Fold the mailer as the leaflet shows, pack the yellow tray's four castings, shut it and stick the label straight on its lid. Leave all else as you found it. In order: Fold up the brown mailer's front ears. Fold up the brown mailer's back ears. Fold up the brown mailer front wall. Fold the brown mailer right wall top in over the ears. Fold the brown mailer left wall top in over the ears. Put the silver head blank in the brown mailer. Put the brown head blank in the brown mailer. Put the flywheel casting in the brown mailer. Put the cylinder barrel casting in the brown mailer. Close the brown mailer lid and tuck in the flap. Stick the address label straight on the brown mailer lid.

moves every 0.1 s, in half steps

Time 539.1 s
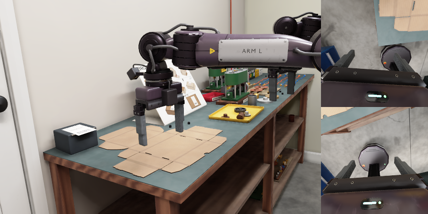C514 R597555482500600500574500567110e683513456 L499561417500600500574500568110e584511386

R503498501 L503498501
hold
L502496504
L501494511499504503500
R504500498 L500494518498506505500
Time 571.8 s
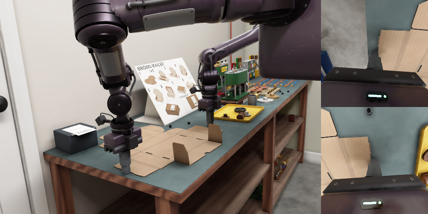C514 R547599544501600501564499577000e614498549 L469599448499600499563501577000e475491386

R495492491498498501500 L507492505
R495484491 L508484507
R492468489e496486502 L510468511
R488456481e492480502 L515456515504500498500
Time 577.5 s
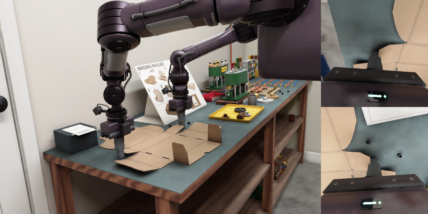C514 R517598547500600500563500578000e585499539 L461598477500600500563500578000e480493413

R492468484 L512468510
R490464481 L516464514
R485466476 L519466519
R480470470 L522470525
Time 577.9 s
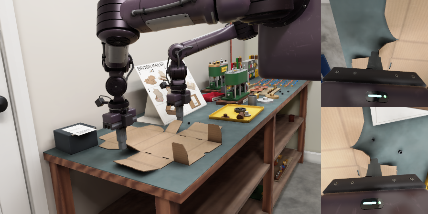C514 R515591544500600501563499578000e584496540 L463591480500600500563500578000e480490414

R472474460494498505500e479486491 L529474534506498495500
R466482452486498512500e491484496 L538480543514498488500
R467490454480500517500e504500503 L538488541520500483500
R471494459474500520500e513512507 L533494537526500480500
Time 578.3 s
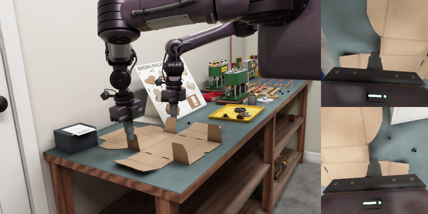C514 R508587535492599491562512578000e583494540 L470587488508599509562488578000e480490414

R472504460471500522500 L533504537529500478500
R472512460472500524500 L532514535529500478500
R475524466474500520500 L528524532526500480500
R477532469478500518500 L524530528523500483500
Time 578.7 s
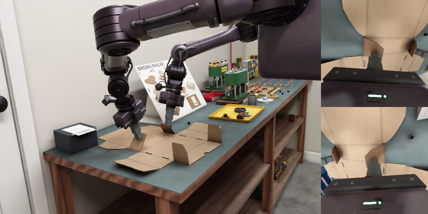C514 R501590527477593471558537572000e588500541 L477590497524593529558463573000e479497409

R482532474484500513500 L521532523517500489500e508530507
R489528479490500507500 L517530516510500493500e510520515
R493518488 L512518510
R501504497 L504504500500500500500
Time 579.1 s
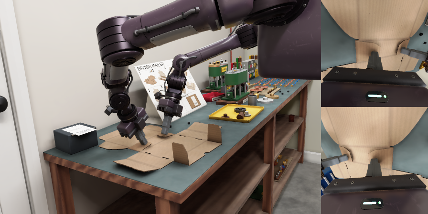C514 R498596523471588464555547569000e588505539 L480596501529588536555453569000e480502409

R513476511507500496500 L493476486494500505500
R525452525513500491500 L480452470488500511500
R533444537521500484500 L471442459481500515500
R538448541525502478500 L470446455474500520500
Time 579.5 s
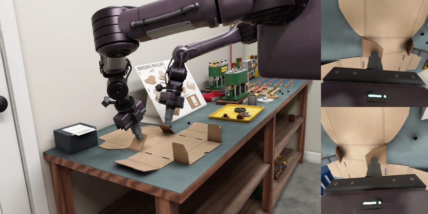C514 R502588528477593472558536573000e589499542 L476588495523593528558464573000e478495407

R531448533528500476500 L473448462471500522500
R524450524527500479500 L479452473473500521500
R514468513516500487500 L489468483482500514500
R506488503506500495500
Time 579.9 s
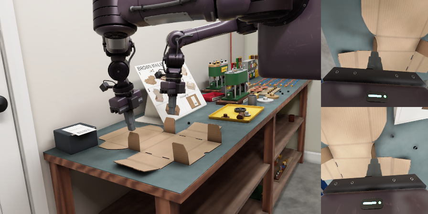C514 R507578534490599489562515577000e586491541 L471578489509599511562486577000e479487412

hold
hold
hold
hold
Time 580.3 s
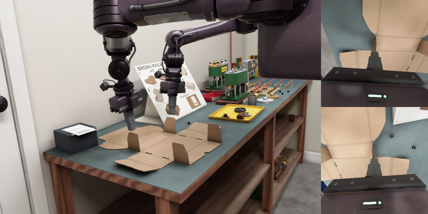C514 R507578534491599490562513577000e585491541 L471578489509599511562486577000e479486412

hold
L506500499
hold
hold
hold
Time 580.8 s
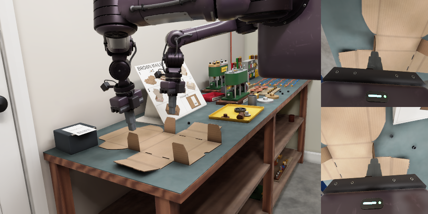C514 R507578534491599490562514577000e585491541 L472578489509599511562486577000e479487412

R510498481503484501540e493492499 L505498502504516503540
R517498464504468500540 L510498506507532505540e504488503
R521498458504462500540 L511496508508536507540
R521500458505462502540 L511496508510536506540
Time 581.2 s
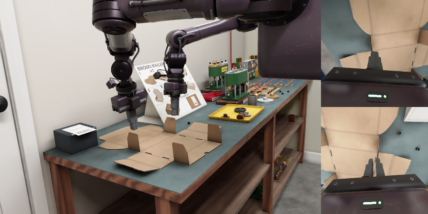C514 R510578527493599491543511590015e586489541 L473578491508599514578485561002e479484412

R521500459505462502540e493482499 L511498508510536506540
R521498459504462500540e489476497 L511500508508536507540
R521498459504464500540e494486497 L511500508508536507540
R521500459504464500539e495496496 L514498509510536506540
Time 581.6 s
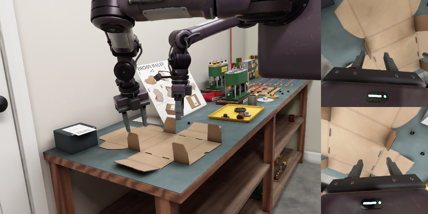C514 R515579518495600493515507599072e586485542 L475579493508598519593486535060e478483411

R520500460504462500500e488494495 L514496509510536506540
R519500458505462502500 L512496510508536507540
R521500459505464502500 L511498508508536507529
R520498460504464500500 L514498509508536507500
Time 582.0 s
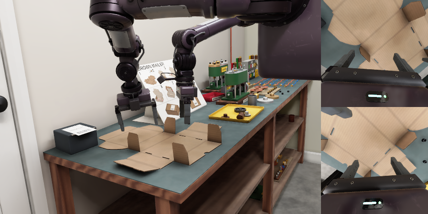C514 R519579509496600496486503599090e585483541 L478578495508597523599490507110e478482410

R520498460504462500500 L513500507508536507500
R520498460505462502500 L514498509510536506500
R520500460505464502500 L513498507510534506500
R520500460506464499500 L511498508508534507500
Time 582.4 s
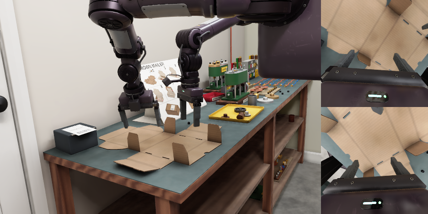C514 R523579500496600499458499591090e583482540 L480578497511596527598495479110e478481410

R520500460506462499500e479488486 L511498508508536507500e504490512
R519498458505462502500 L514498509508536507500
R520498460505464502500 L513500507508536507500
R521502459504464500500 L511502508510536506500
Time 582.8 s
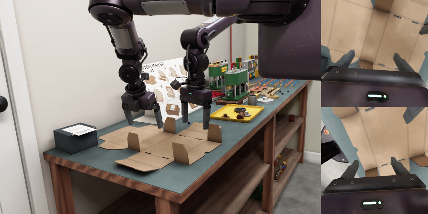C514 R527579491495600502434495575090e579480537 L483578499514595530588502452110e478479411

R519512463504466500500 L511512508507532505500
R515530469504472500500 L513528507507526505500
R509564482502484499500 L509562504504514503500
R503586494 L504588500e511552530
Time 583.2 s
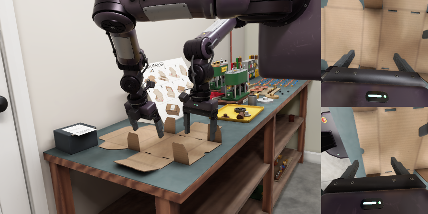C514 R529589486496600504422494562090e574484534 L484589501516594530579506439110e479483413

R503558501 L502560499e509532522
R503518501e503518501 L502518499e505510506
hold
R504496498501500502500
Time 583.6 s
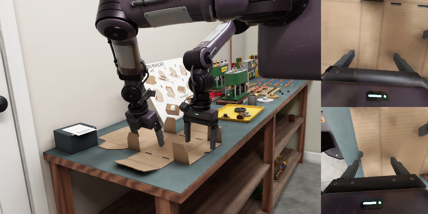C514 R529594486495600504422494562090e574490533 L484594501516594531579506439110e480487416

hold
hold
hold
hold
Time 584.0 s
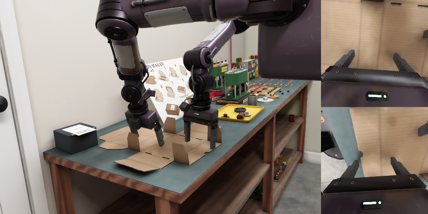C514 R529594486495600504422494562090e574489533 L484594501516594531579506439110e480487416

L502496499
hold
hold
hold
R502510499 L500508500501502502500
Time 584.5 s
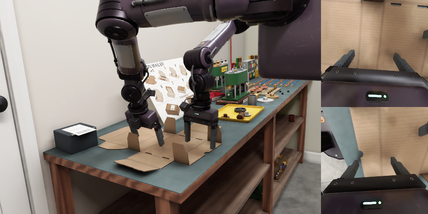C514 R529594486495600504422494562090e574489533 L484594501516594531579506439110e480487416

R502518499 L500516500
R502520499 L501520497
R500516500 L502518499
R494508505 L502516499
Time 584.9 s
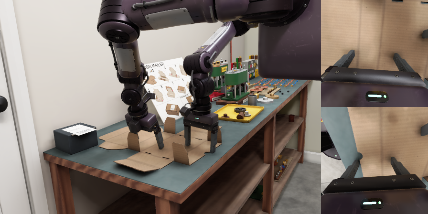C514 R529598486495600504422494562090e573492533 L484597501516594531579506439110e481489417

R488504511
R486504512
R491500509501502502500
R492494506
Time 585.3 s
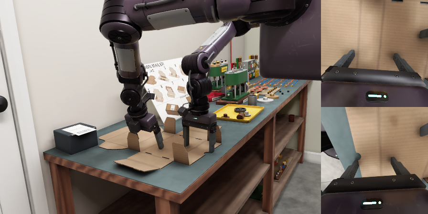C514 R528598487497600503422496562090e573492533 L484597501517594530579505438110e481490417

R493486504
R495476503
R491468505
R489462508
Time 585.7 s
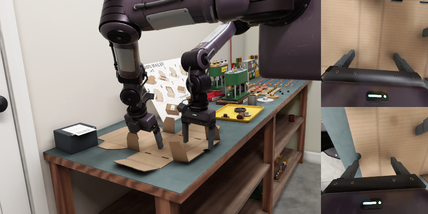C514 R528595488496600503422495562090e574490533 L483597501517594530579505438110e481490417

R483460511 L506514495
R476460515
R482468514
R504482495
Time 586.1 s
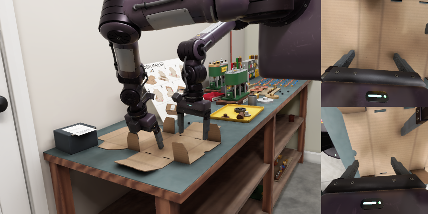C514 R523587491495600504422494562090e574486534 L484597501518594530579505438110e481490417

R527502479e501498502
R531536477
R519560485
R504544498
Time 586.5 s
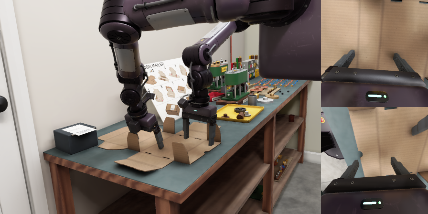C514 R528594487495600504422494562090e574489533 L484597501517594530579505438110e481490417

R491512509
R491490509
R492480506
R492478506
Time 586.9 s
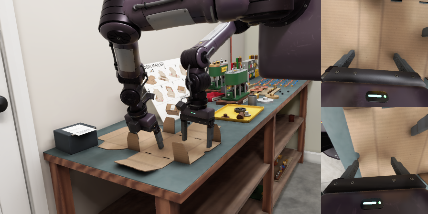C514 R526593488495600504422494562090e574489534 L484597501518594530579505438110e481490417

R490476507
R488476511
R485480515
R478484518
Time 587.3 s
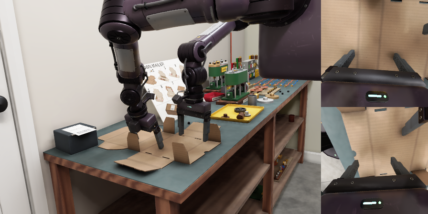C514 R523589491495600504422494563090e574487534 L484597501518594530579505438110e481490417

R473490521
R471512522e488498490
R473534521e487512489
R483544516498500496500e485524485
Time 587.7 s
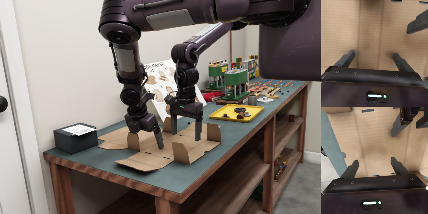C514 R517591496495600504422494562090e572487532 L484597501518594530579505438110e481490417

R494548505495500494500
R499540503495500494500
R502528499495500496500
R502518499
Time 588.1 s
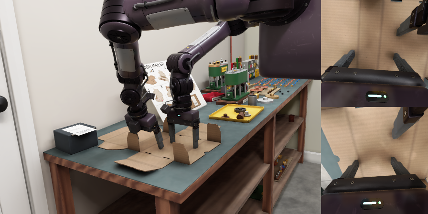C514 R516598497500600500422500562090e570491530 L484597501517594530579506439110e481489417

hold
hold
R512492493505498504500
R527470483507498510500
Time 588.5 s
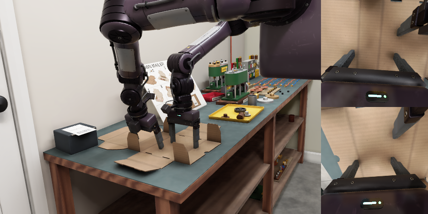C514 R517598496499600501421499562090e571491531 L484597501518594530579505438110e481490417

R542464469505498509500
R554478460
R549508465
R535528472
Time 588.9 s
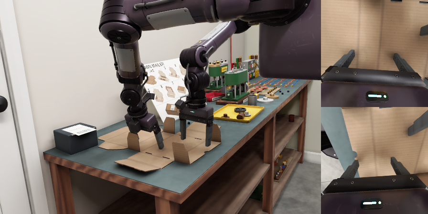C514 R527594489495600503421494561090e575490534 L484597501518594530579505438110e481490417

R519522485
hold
R502500499
hold
R500500500
